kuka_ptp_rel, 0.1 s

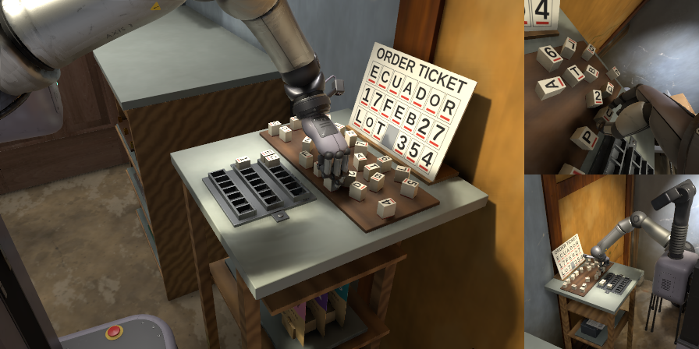R joints 116 8 28 83 105 70 -38, 539 -154 832, 1 0 -100, 10 -100 0, 13, tips 12 21 104, 13 57 105, 6 36 62, -8 34 55. Torso joints 730. Base. Camera 210 -701 1261, 28 78 -55, 93 -36 -2

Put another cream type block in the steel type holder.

GRIP(8.2)
SET_thumb({thumb_x -1.0, thumb_y -0.4, thumb_z 1.0})
SET_index({index_x -1.0, index_y -2.6, index_z 1.0})
SET_middle({middle_x -1.0, middle_y 0.0, middle_z 2.0})
SET_ring({ring_x -1.0, ring_y 0.0, ring_z 2.0})
